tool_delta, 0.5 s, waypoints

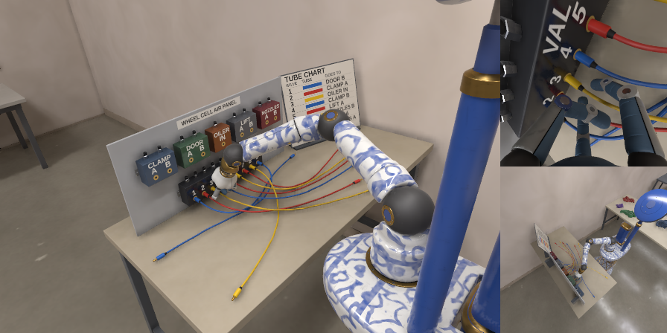R -187 746 1087, -36 83 42, 53 55 -64, 31, tips 0 28 102, 19 10 147, -18 9 146. Base. Camera 814, -5 51 86, 100 9 0

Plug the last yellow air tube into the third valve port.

R507505463500502502500t500500499i500499499m500502500 B500500500
